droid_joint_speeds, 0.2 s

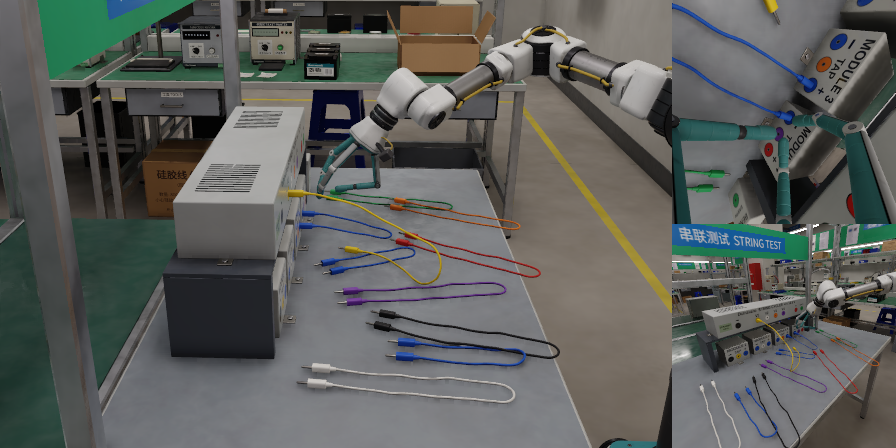R joints 118 62 -119 107 65 -50 55, 768 -355 865, 59 2 -81, 81 2 59, 25, tips 0 -16 168, 18 9 199, -18 9 199. Torso joints 222. Base. Camera 674 1190 1460, 4 -92 -40, -100 -4 0

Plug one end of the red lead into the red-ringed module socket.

[0.18, 0.17, -0.04, 0.26, 0.02, -0.14, 0.02, 0.86, 0.000, 0.000, 0.000, 0.000, 0.000, 0.000, 0.000, 0.000, 0.000, 0.003, 0.000, 0.000, 0.00]
